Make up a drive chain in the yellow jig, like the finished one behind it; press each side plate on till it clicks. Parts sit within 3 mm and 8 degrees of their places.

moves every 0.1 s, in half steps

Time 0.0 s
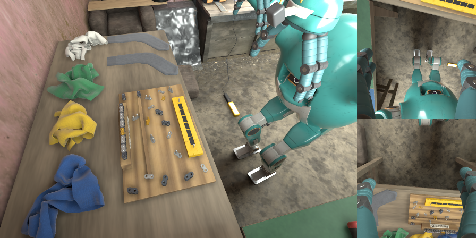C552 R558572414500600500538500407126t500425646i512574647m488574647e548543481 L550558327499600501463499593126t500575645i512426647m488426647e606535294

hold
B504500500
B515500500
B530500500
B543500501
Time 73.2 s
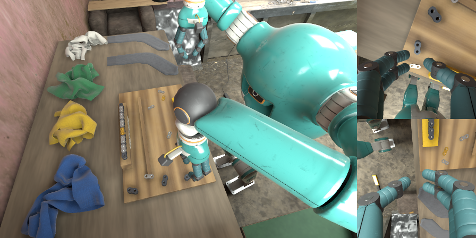C552 R510587394497600499402497478018t500482645i512517646m488517647e501549466 L507617300503600498445503584021t500520645i512482647m488482647e566556257

R542452596e535520567 L500552500
R531482575e526524551 L500532500
R518500545e520516535 L500516500
R509508520e509508516
R502508506
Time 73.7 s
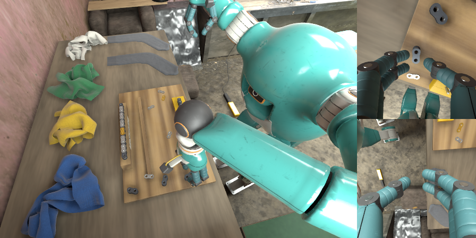C552 R518581411499600499402498478018t500482645i512517646m488517647e508553479 L507625300502600498445503583021t500520645i512481647m488481647e565559256

R500504502502500498500
R500500500
hold
L500500500
L500510498
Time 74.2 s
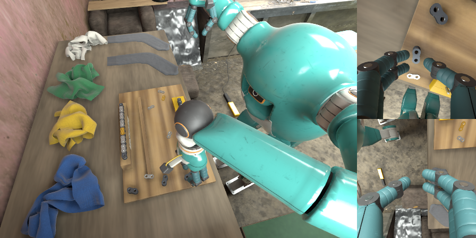C552 R518582411500600500402500478018t500482645i512517646m488517647e508553479 L507625300502600498445503583021t500520645i512481647m488481647e565559256

L500520498500500502500
L500522498
L500518498t500496500i500504500m500504500
L500512500i500505500m500505500
L500506500t500496500i500505500m500505500
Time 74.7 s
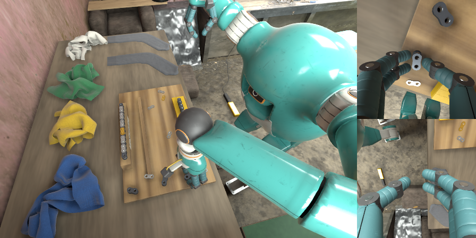C552 R518582411500600500402500478018t500482645i512517646m488517647e508553479 L507630300501600498445502583016t500517645i512484647m488484647e565561256

Lt500496500i500505500m500505500
Lt500496500i500505500m500505500
Lt500501500i500506500m500506500
Lt500498499i500502499m500502499
Lt500494497i500504497m500504497
Lt500489496i500504497m500504497
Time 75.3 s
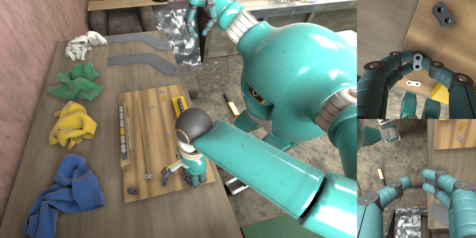C552 R518582411500600500402500478018t500482645i512517646m488517647e508553479 L507630300501600498445502583011t500516646i512488647m488488647e565561256

L500498502500498500500
L502482508500490500500i500506498m500506498
L505462518500476500500t500493497
L505450534500454500500
L508448548502434500500
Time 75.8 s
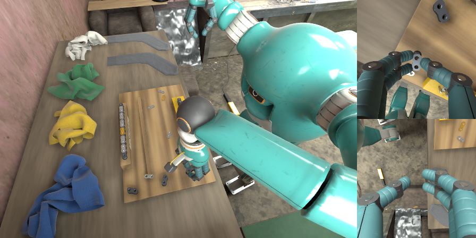C552 R518582411500600500402500478018t500482645i512517646m488517647e508553479 L508623304501600498430502571010t500514645i512488646m488488646e565558257

L510466558502420500500e487466527
L511488560500414500500e481468531
L511498562500414500500e479474531
L511500560502416500500e481478529
L510502550502428500500e485480525
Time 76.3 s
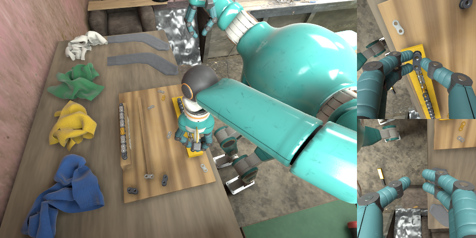C552 R518582411500600500402500478018t500482645i512517646m488517647e507554478 L511619320502600500400502502010t500514645i512488646m488488646e560550265

L506502538502446500500
L503508522500468500500
L502514508500486500500
L500510502
hold
